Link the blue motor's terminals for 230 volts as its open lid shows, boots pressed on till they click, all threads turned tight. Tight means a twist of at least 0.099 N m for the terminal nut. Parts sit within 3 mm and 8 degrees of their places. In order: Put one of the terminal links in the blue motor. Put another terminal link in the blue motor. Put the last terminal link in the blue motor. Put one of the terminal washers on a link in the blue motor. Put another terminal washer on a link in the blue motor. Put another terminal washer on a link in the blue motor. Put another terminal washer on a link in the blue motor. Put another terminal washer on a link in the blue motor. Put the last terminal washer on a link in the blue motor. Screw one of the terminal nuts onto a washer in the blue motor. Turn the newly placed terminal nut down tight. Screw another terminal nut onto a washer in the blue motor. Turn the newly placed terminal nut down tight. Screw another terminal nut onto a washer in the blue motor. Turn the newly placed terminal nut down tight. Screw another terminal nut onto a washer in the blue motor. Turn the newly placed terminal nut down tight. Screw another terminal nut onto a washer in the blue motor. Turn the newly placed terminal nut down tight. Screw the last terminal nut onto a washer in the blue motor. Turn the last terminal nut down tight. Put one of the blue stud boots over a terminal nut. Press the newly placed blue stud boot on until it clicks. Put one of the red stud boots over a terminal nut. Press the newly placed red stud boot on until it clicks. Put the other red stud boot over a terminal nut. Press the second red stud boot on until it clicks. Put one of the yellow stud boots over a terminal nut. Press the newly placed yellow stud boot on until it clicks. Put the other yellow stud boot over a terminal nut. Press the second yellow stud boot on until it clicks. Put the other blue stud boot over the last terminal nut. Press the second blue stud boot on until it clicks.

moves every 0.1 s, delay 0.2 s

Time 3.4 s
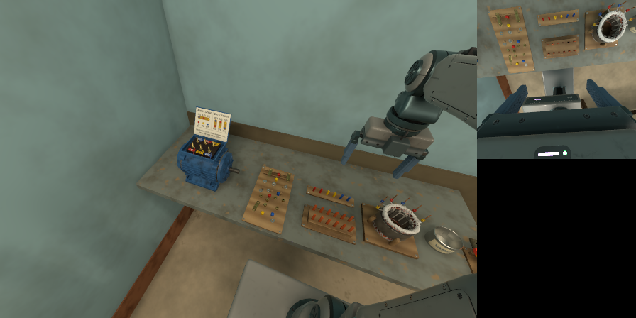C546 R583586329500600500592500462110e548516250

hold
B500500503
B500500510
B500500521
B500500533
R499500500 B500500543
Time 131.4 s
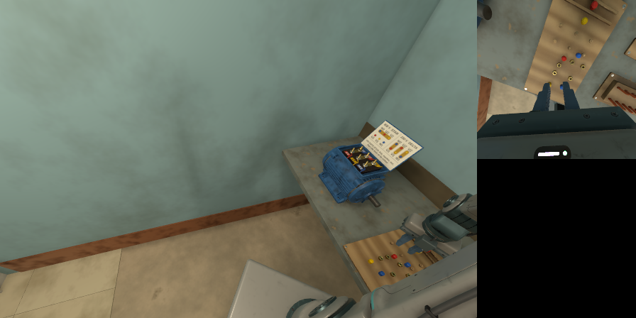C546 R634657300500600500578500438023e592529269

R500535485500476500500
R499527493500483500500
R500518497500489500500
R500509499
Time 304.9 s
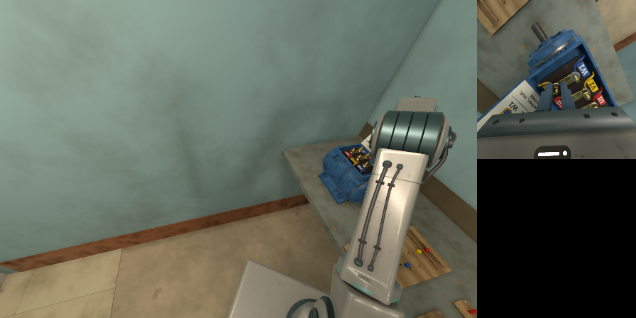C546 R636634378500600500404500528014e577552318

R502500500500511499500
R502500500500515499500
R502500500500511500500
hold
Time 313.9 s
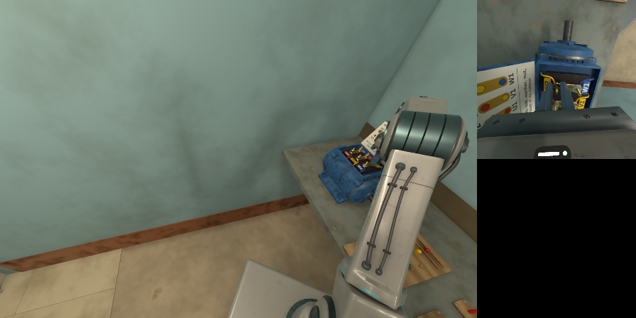C546 R637634378500600500406500465013e580551315

R501500500500519500500
R501500500500520500500
R501500500500519499500
R501500500500514499500
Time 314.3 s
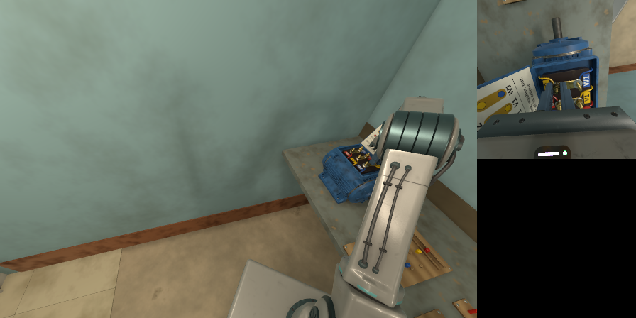C546 R636634378500600500401500490014e579551316

R501500500500509500500
R501500500500507500500
R501500500500507500500
R501500500500506499500
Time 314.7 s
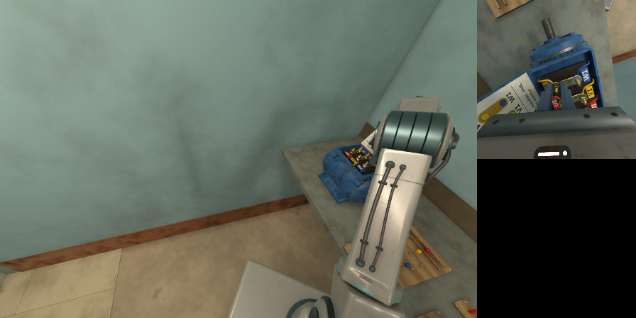C546 R636634378500600500400500505014e578551317

R501500500500507500500
R501500499500511500500
R501500499500516500500
R501500499500518499500
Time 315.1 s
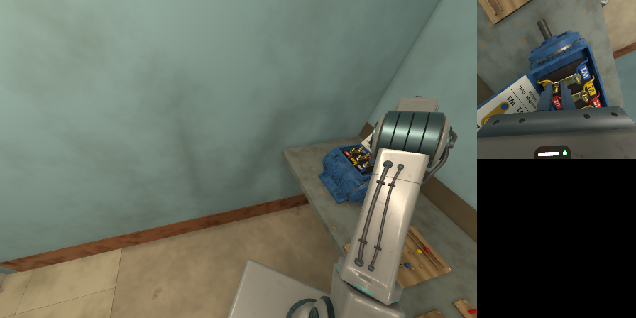C546 R636634378500600500401500517014e577552317

R501500500500517499500
R501500500500511500500
R502500500500505500500
hold
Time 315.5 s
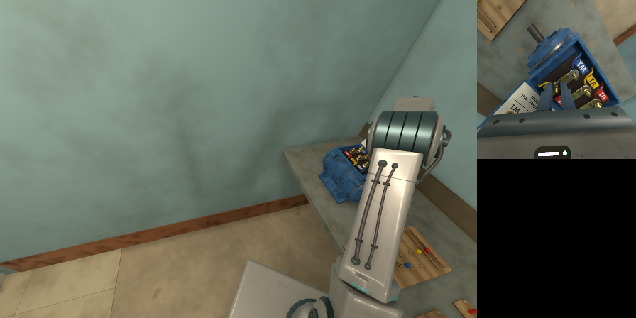C546 R636634378500600501407500538014e576552318

hold
R501500499500500500510
R501500499500500500508
hold
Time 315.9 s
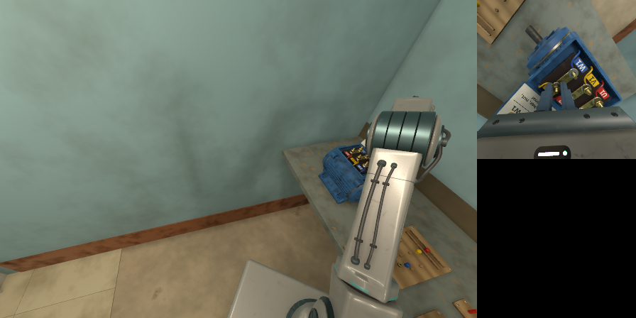C546 R636634378500600501408500539021e576552318

hold
R500500500500496499500
R500500500500480500500
R500500500500463500500
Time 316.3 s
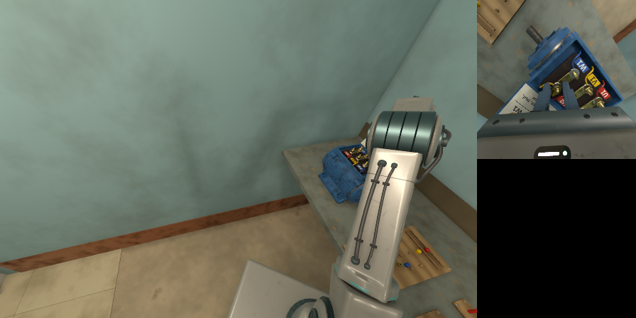C546 R637634378501600501407500537022e576552318

R500499500500453500500
R500500500500451500500
R500500500500451500500
R501500500500454500478
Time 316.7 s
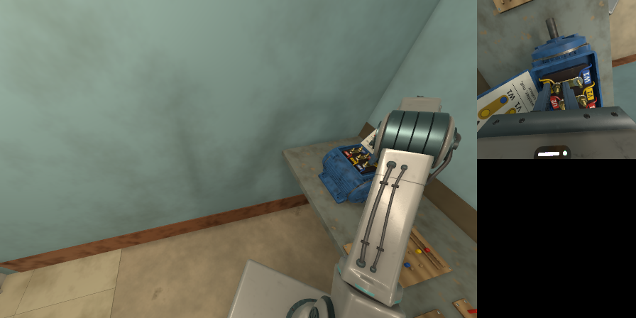C546 R637634378500600500404501471022e579551316

R500499500500470500500
hold
R500500500500498500500
R500500500500501500500
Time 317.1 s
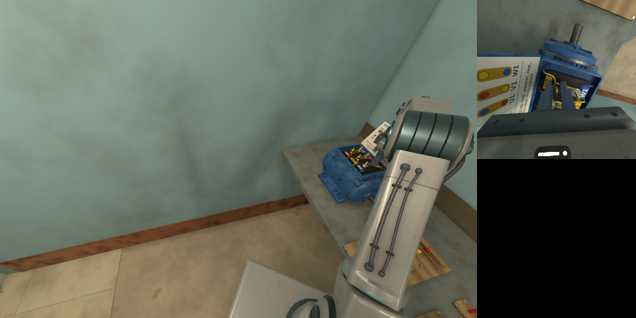C546 R637634378501600500420501439014e582550314

R500500500500507500500
R500500500500514500500
R500500500500518500500
R500500501500519500500
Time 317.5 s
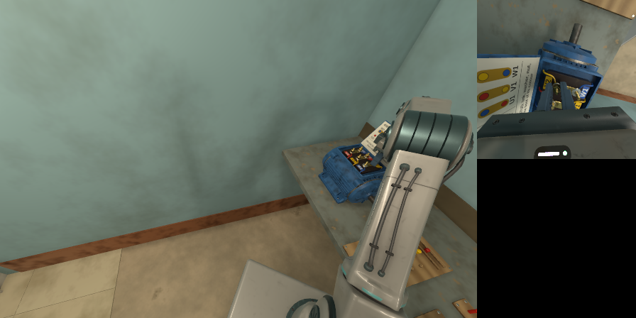C546 R637634378500600500415501447014e581550314

R500500501500519500500
R500500500500518500500
R501500500500518500500
R501500500500519500500
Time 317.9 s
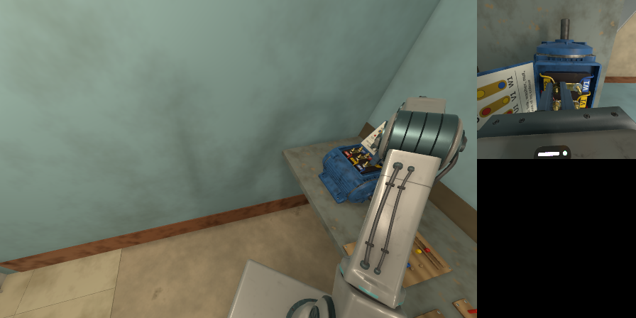C546 R637634378500600500404500471013e580551316

R501500500500519499500
R501500500500518499500
R501500500500514500500
R501500500500510500500
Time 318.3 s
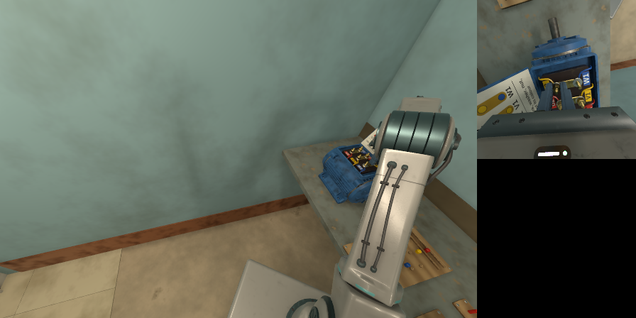C546 R637634378500600500400500496014e578551317

R501500500500507500500
R501500500500506499500
R501500500500506499500
R501500500500507500500
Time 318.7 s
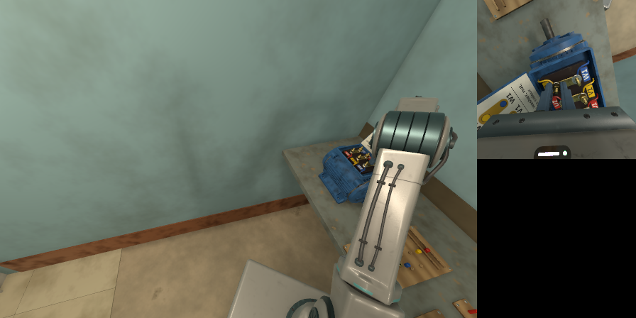C546 R636634378500600500400500508014e578552317

R501500500500511500500
R501500499500516500500
R501500499500519499500
R501500500500518499500
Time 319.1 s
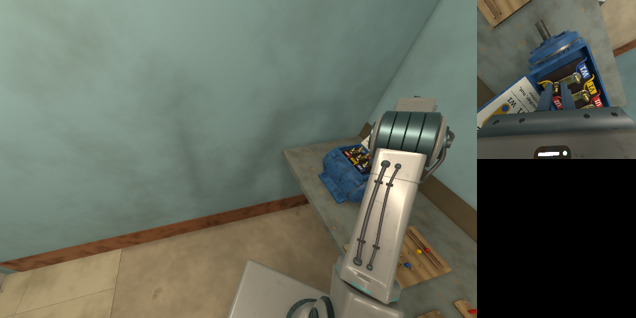C546 R636634378500600500403500522014e577552318

R501500500500511500500
R502500500500504500500
hold
hold
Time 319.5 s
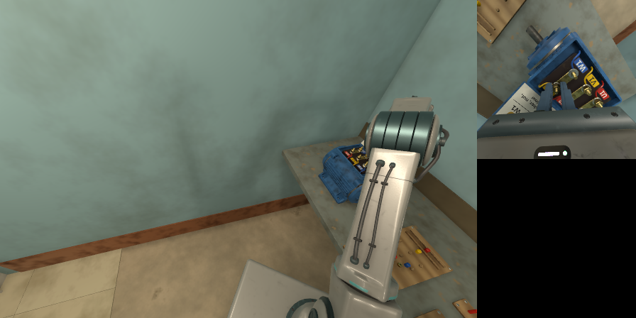C546 R636634378500600500408500538014e576552319

R500500500500500500500
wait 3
R501500500500500500510
R501500500500500500508
hold
hold
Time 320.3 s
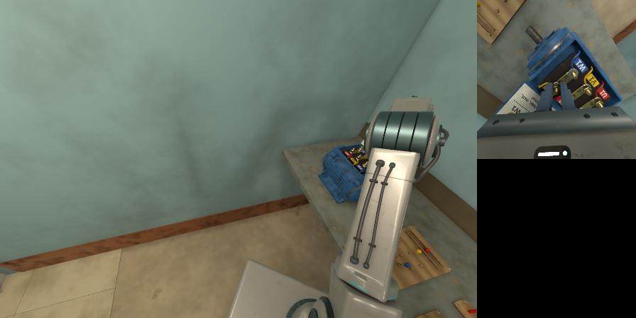C546 R636634378500600500408500539024e576553319

R499500500500492500500
R500500500500475500500
R501499499500459500500
R501499499500452500500
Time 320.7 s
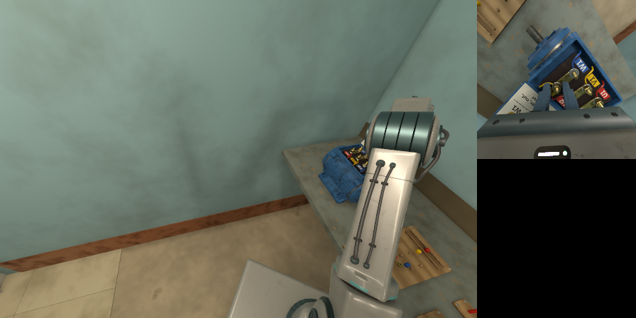C546 R636634378500600500403500525022e577552318

R500500500500451500500
R500500500500451500500
R500500500500458500478
R500500500500476500500
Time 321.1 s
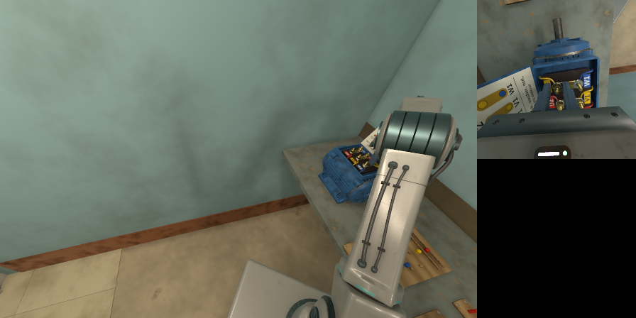C546 R637634378501600500406500466022e580551315

R500500500
hold
R500500500500503500500
R500500500500509500500
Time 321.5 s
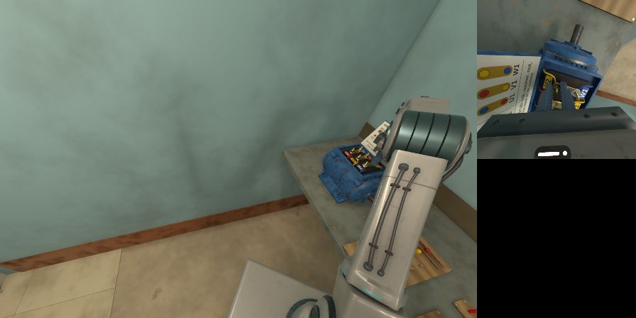C546 R637634378501600500420501439014e581550314

R500500500500515500500
R500500500500518500500
R500500500501519500500
R500500500500519500500
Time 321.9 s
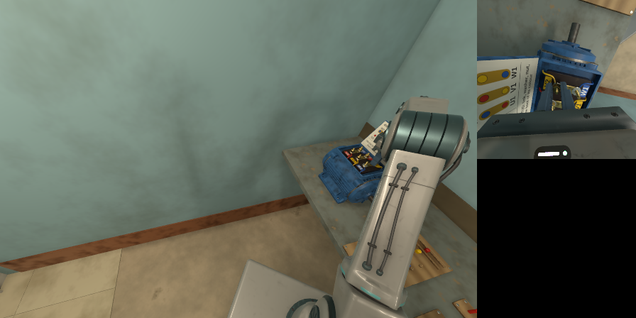C546 R637634378501600500411500455013e580551315

R500500500500518500500
R500500500500518500500
R501500500500519500500
R501500500500519500500
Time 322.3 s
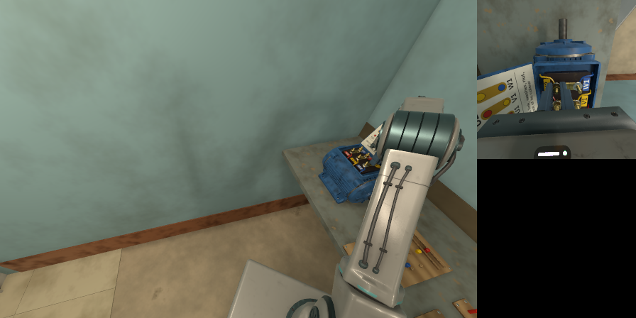C546 R636634378500600500403500476013e579551316

R501500500500517500500
R501500500500512499500
R501500500500509499500
R501500500500507500500
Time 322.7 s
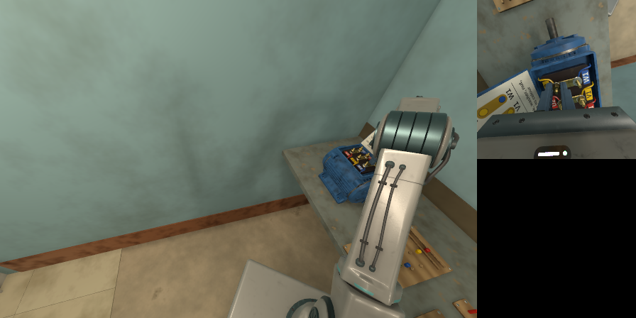C546 R636634378500600500400500500014e578552317

R501500500500506500500
R501500500500506500500
R501500500500508499500
R501500500500513499500
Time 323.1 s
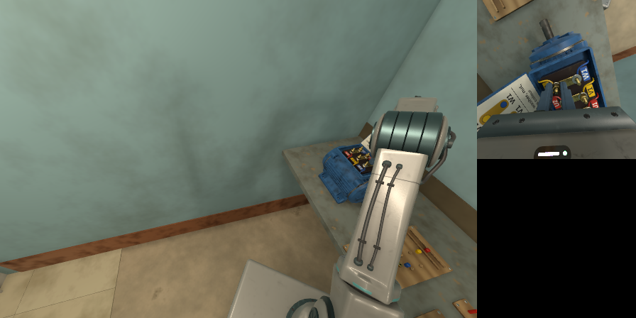C546 R636634378500600500400500509014e577552318

R501500500500517500500
R501500500500518500500
R501500500500516500500
R501500499500509499500
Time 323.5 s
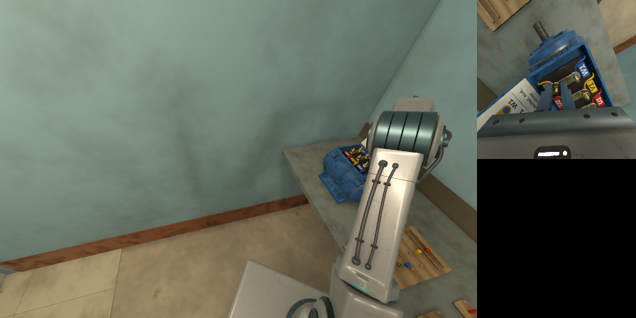C546 R636634378500600500405500531014e576552319

hold
hold
R501500500500500500510
R501500500500500500508
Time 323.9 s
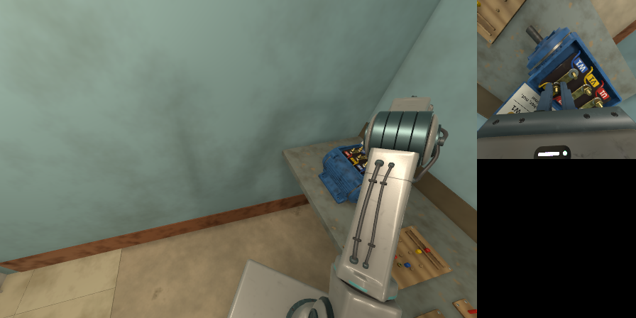C546 R636634378500600500408500538014e575552319

R501500500
hold
R500500500500493500500
R500500500500475500500
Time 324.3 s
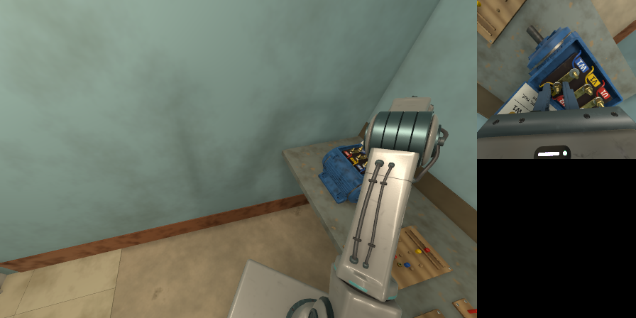C546 R637634378500600500408500538022e576553319

R500500500500459500500
R500499499500452500500
R500500499500451500500
R500500500500451500500
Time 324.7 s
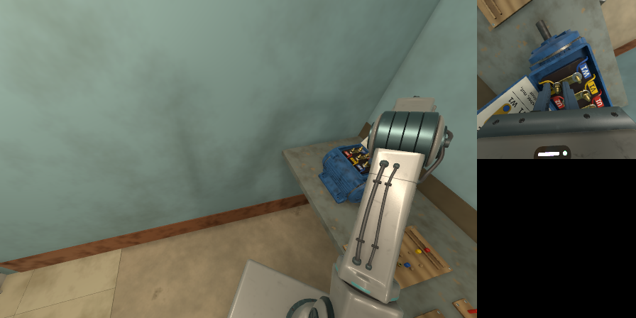C546 R637634378501600500400501500022e578551317

R500500500500458500478
R500499500500476500500
hold
R500500500
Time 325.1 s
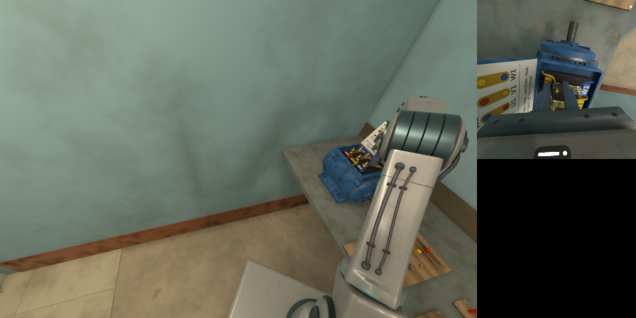C546 R637634378501600500419501441014e581550314

R500500500500503500500
R500500500500509500500
R500500500500515500500
R500500500500518500500
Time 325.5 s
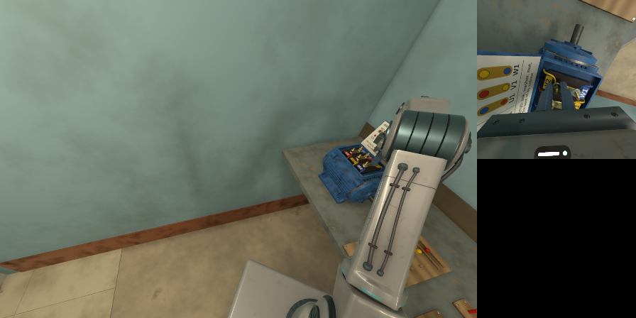C546 R637634378501600500419501442014e581550315

R500500500500519500500
R500500500500519500500
R500500501500518500500
R500500501500518500500
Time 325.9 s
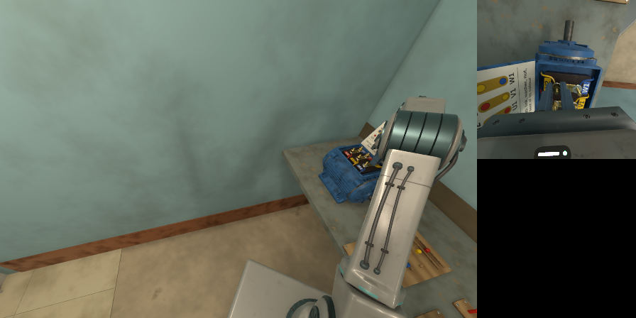C546 R637634378500600500407500464013e579551316

R501500500500519500500
R501500500501519499500
R501500500500517499500
R501500500500513500500
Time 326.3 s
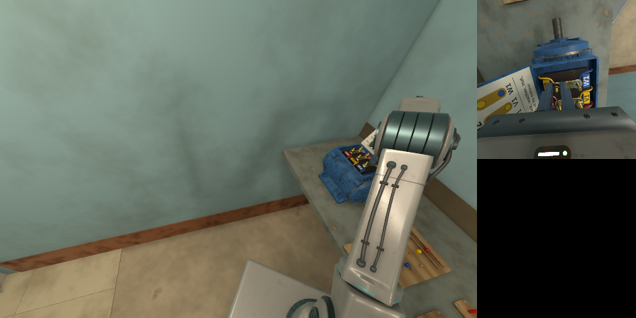C546 R636634378500600500400500492014e578551317

R501500500500509500500
R501500500500506500500
R501500500500506500500
R501500500500506500500
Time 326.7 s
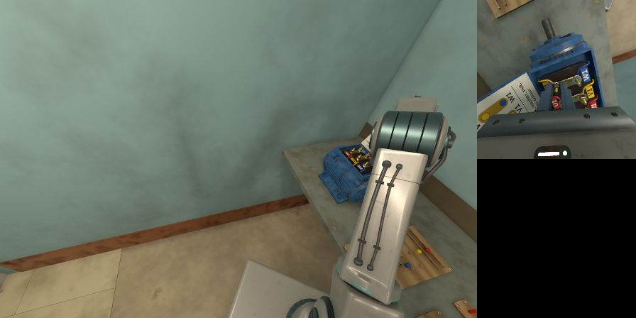C546 R636634378500600500400500505014e577552318

R501500500500508499500
R501500500500513499500
R501500500500517500500
R501500500500518500500
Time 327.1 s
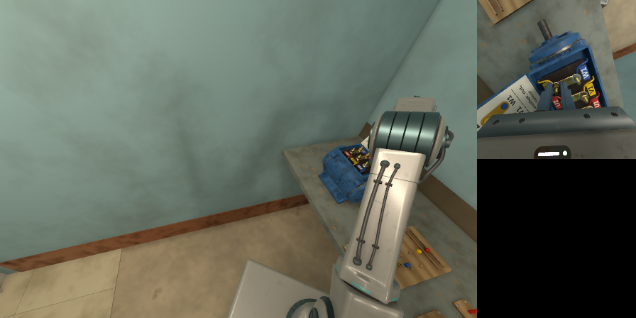C546 R636634378500600500401500515014e576552318

R501500500500516500500
hold
R501500499500503499500
hold
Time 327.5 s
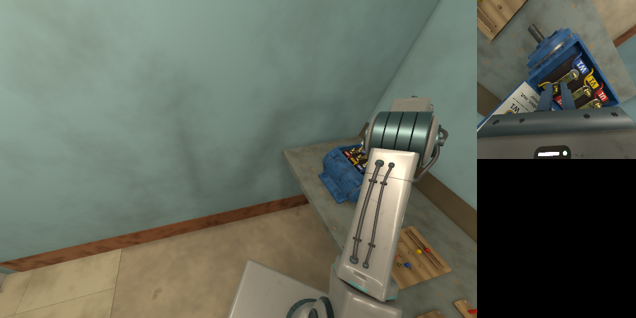C546 R636634378500600500407500538014e576553319

hold
R501500499500500500510
R501500499500500500508
hold
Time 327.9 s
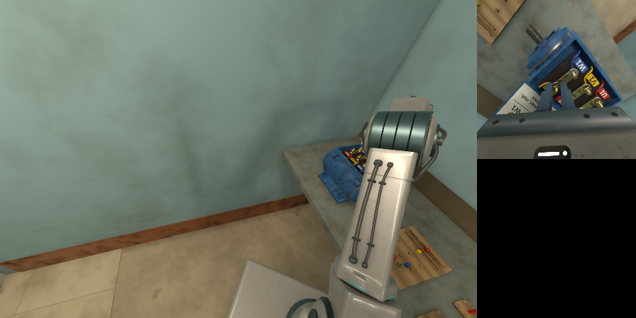C546 R637634378501600500408500539024e575553319

hold
R500500500500492500500
R500500500500475500500
R500500500500459500500
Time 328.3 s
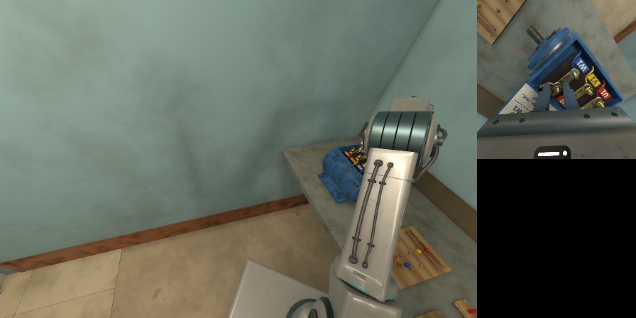C546 R637634378500600500408500538022e575552319

R500500500500452500500
R500500500500451500500
R500500500500451500500
R500500500500458500478
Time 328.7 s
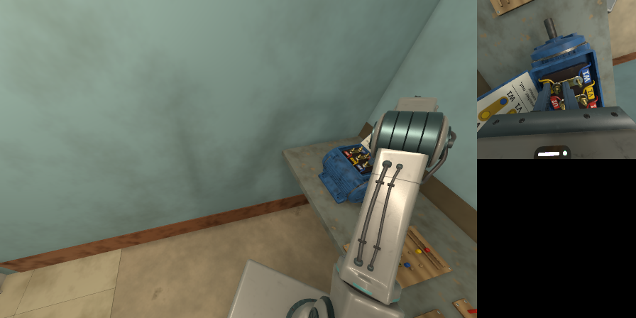C546 R637634378501600500402501483022e579551316

R500499500500476500500
hold
R500499500500499500500
R500499500500502500500
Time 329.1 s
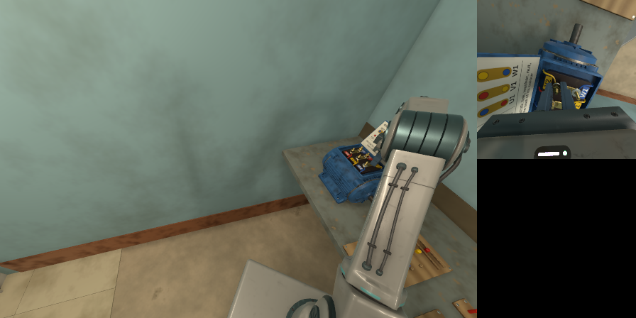C546 R637634378501600500420501440014e581550315

R500499500500509500500
R500499500500516500500
R500499500500519500500
R500500500500518500500
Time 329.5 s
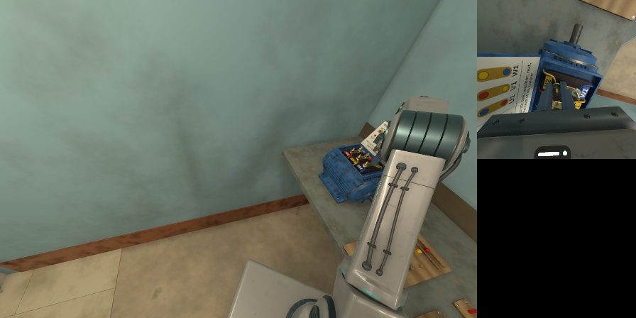C546 R637634378501600500416501446014e580550315

R500500500500518500500
R500500500500518500500
R500500500500518500500
R501500500500519500500
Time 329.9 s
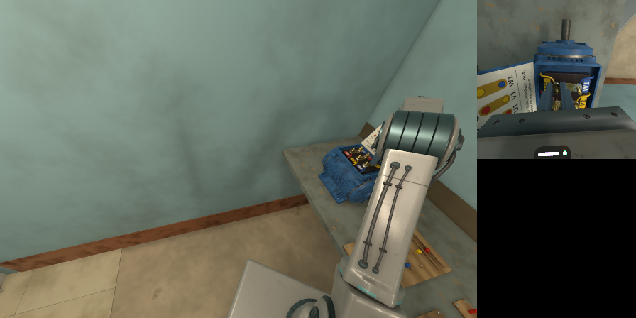C546 R636634378500600500405500470013e579551316

R500500500500500500500
hold
hold
hold
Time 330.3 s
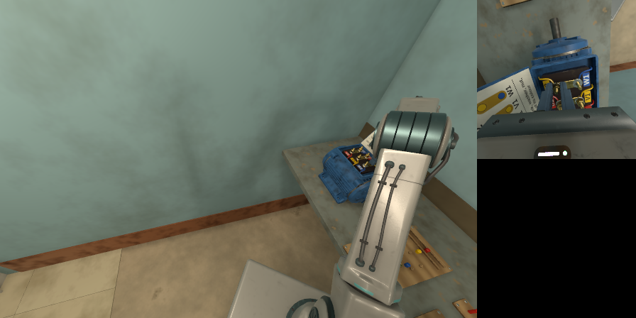C546 R636634378500600500402500480013e578551317

hold
R500500500500501500500
R501500499500505500500
R501500499500509500500
R501500499500508500500
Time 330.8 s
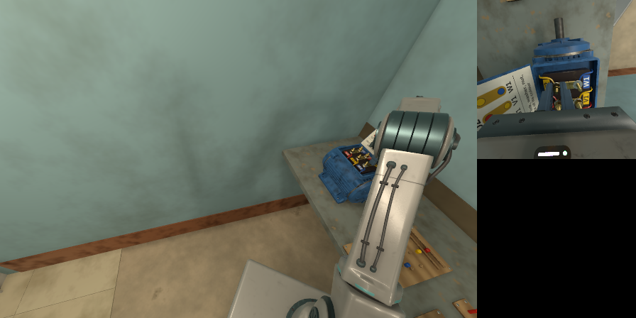C546 R636634378500600500402500480013e578551317

hold
hold
R501500500500504500500
R501500500500508499500
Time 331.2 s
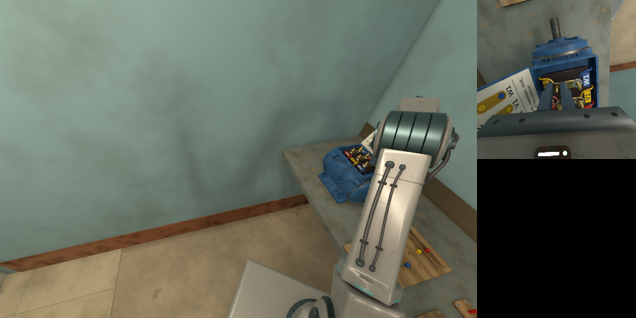C546 R636634378500600500401500487013e578551317

R501500500500507499500
hold
hold
R501500500500505500500
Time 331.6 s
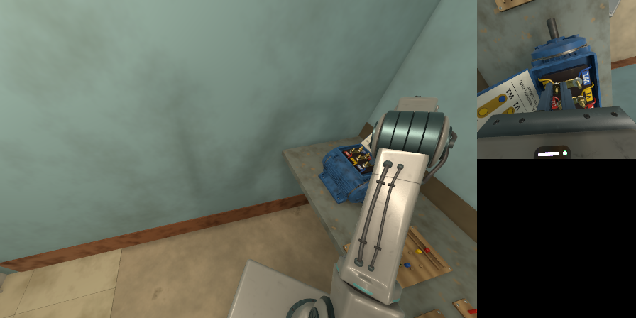C546 R636634378501600500400501494014e578552317

R501500500500509500500
R501500500500508500500
hold
hold
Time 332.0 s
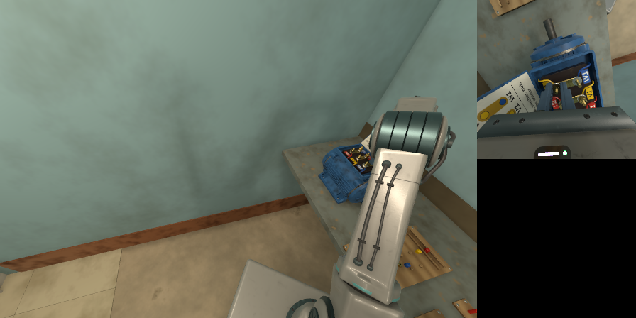C546 R636634378500600500400500502014e577552318

R501500500501507500500
R501500500501513500500
R502500500500510499500
hold
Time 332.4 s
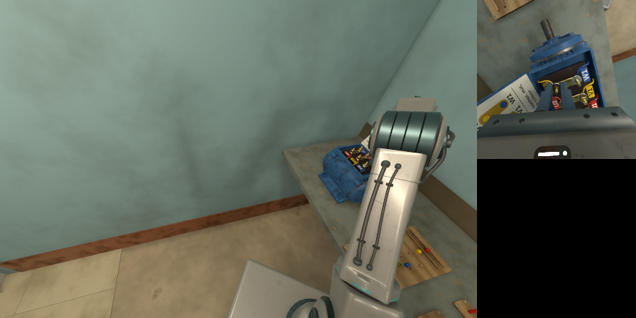C546 R636634378500600501401500511014e577552318

hold
R502500501500507500500
R502500501500513500500
R502500500500515499500
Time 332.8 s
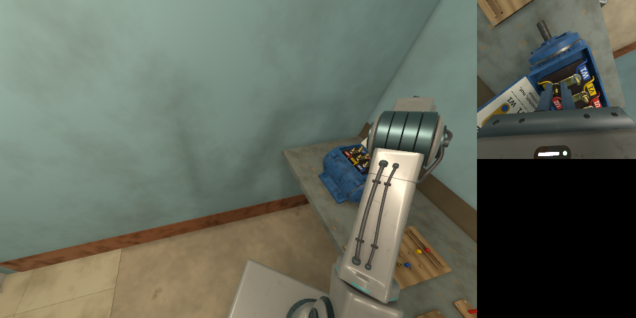C546 R636634378500600500401500517014e577552318

R502500500500514499500
R502500500501509499500
hold
R502500500500501500500
